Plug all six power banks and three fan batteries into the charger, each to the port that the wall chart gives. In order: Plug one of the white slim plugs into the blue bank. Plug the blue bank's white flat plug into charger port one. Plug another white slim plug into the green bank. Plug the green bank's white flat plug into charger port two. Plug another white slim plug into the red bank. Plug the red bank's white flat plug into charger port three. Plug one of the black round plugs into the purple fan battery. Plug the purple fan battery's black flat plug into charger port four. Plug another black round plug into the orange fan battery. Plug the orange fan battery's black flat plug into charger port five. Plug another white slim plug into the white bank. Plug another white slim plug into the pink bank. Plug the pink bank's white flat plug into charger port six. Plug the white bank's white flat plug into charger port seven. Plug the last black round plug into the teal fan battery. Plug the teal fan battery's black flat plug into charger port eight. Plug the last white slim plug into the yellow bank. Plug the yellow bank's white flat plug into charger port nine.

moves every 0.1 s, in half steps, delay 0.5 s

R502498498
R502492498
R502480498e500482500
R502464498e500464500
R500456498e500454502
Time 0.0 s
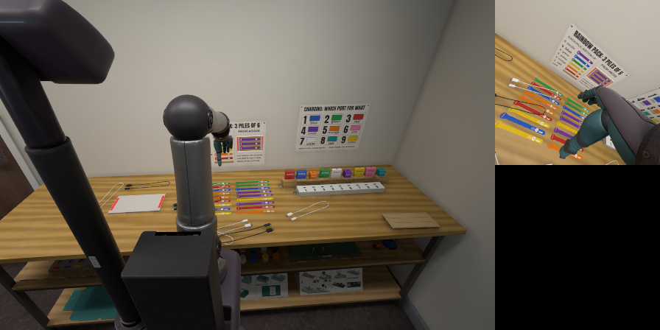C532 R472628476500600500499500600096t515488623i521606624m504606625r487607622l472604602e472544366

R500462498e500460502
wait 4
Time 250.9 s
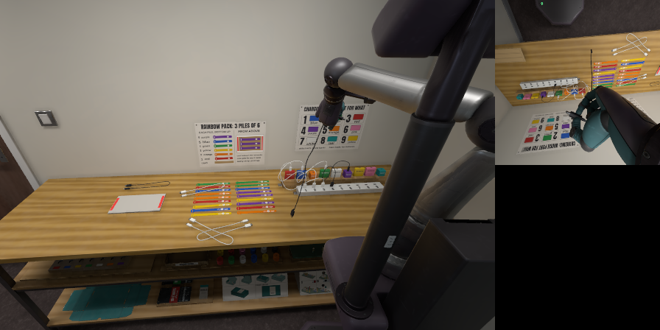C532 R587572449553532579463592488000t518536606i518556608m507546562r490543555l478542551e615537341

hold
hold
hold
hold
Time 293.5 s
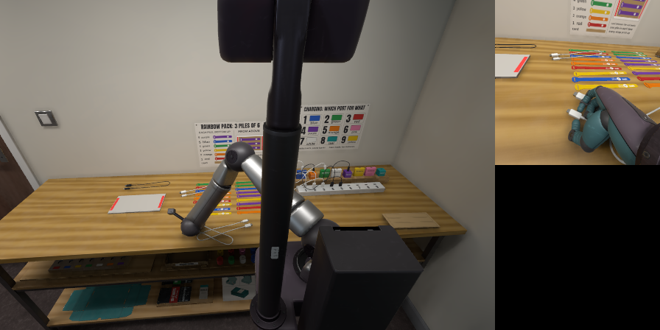C532 R431708443453587517534500594007t518531606i518563608m507543575r490541566l479539560e497593412

Rt501500499i501497499
Rt502507495i502491495m500500497r500500498l500500498
Rt502515491i503485490r500500497
Rt502517490i503484489m500500497l501500497
Rt502517490i503483489m500500497r500500497
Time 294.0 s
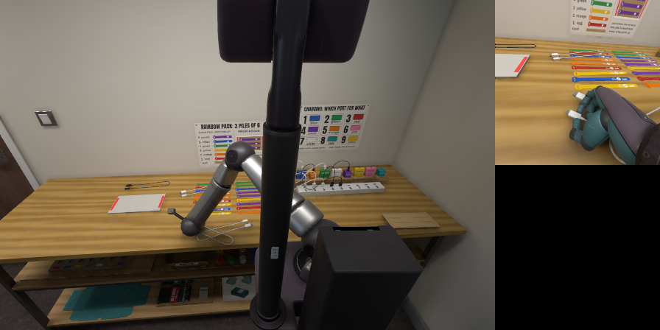C532 R431708443453587517534500594002t517534607i518560608m507543574r490541566l479539560e498592412

R502494498t502518490i502482489m500500497r500500497l501501498
R502490498m500500497l501500498
R502484498m500500497r500500497l500500498
R502478498
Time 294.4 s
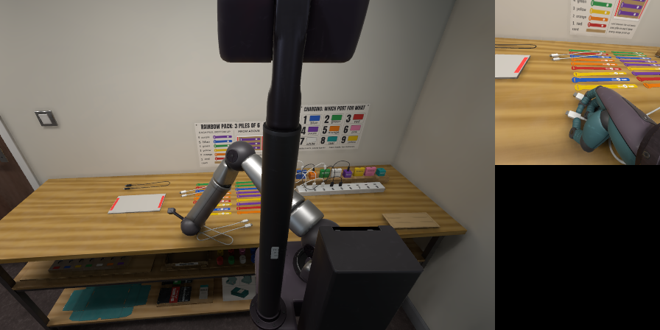C532 R431708443453587517534500594001t518535605i520559608m507543572r490541564l478539558e498592412

Rm500500497r500501497l500500498
R502488498
Rm500500497l500501498
Ri503482487m500501498r499501498
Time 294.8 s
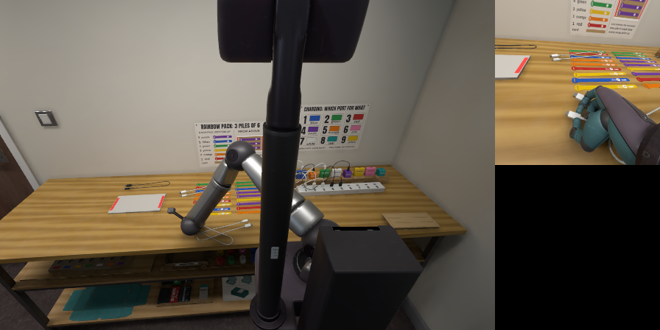C532 R431707443453587517534500594001t517535606i519559608m507544568r490540561l479540555e498592412

hold
hold
R508474495498504500500m500501499r500501499l500501499
R515446491496506500500
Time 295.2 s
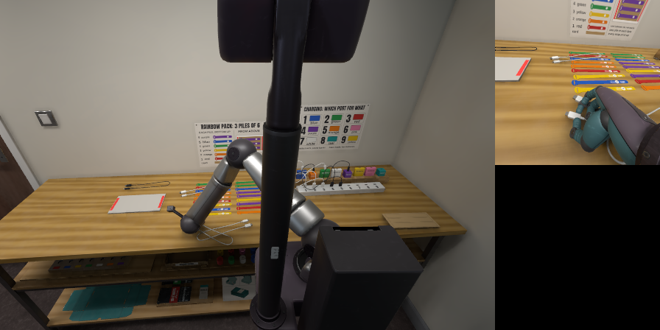C532 R431705443453587517534500594001t517535606i519558608m507544565r491541558l479540553e499590412

R527410484492514501500
R538386477490522501500
R550372470484534503500
R559368464478544506500
R563370461473554510500
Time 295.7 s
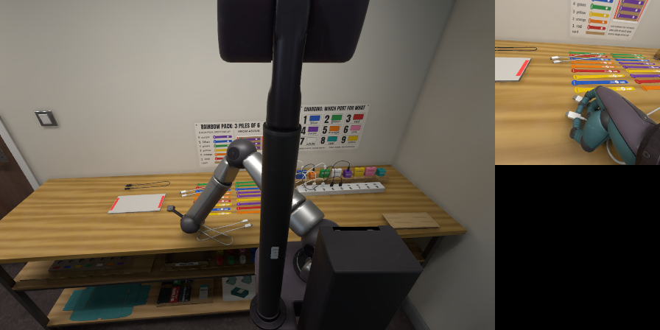C532 R431704443453587517535500594002t517535606i519558608m507545563r490542556l478541552e499589412

R565376461469560512500
R559380464469564516500
R552386468469566518500
R540388473472566522500
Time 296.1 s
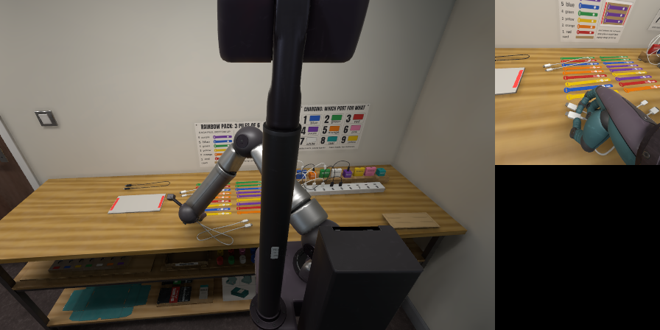C532 R436688440454587518544505589002t517535606i519558608m507545562r490543556l478542551e506576409

R529390480472566524500
R521390484474566528500
R513388489478566530500
R503386492482566531500
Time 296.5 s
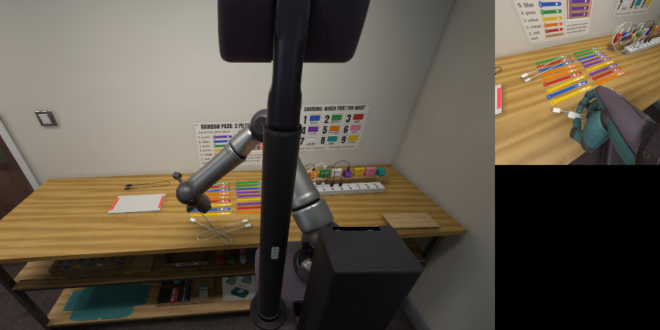C532 R446668435454587519568521570002t517535606i519558608m507545562r490543556l478542551e519562404

R496382496486566533500
R488378501489566535500
R482374505493564537500
R478366506497562536500t504518490
